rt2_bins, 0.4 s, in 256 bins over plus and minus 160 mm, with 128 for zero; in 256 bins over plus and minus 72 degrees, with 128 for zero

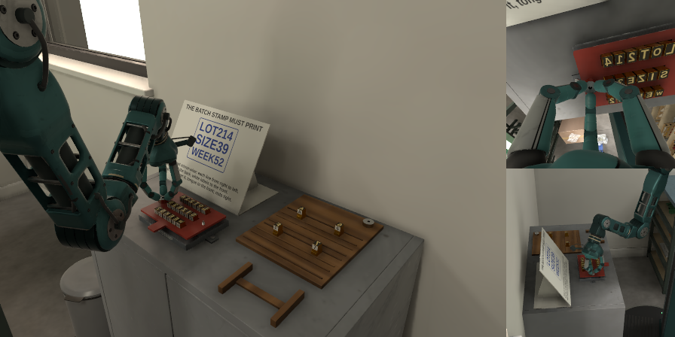R 350 305 956, -1 0 -100, -45 -89 1, 13, tips 0 -15 153, 13 8 152, -13 7 152. Base. Camera 89 -520 1426, 49 76 -43, 84 -54 0

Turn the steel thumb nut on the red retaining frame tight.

0 128 128 133 128 128 177 233 128 129 128 128 128 128 128 128 128 128 128 128
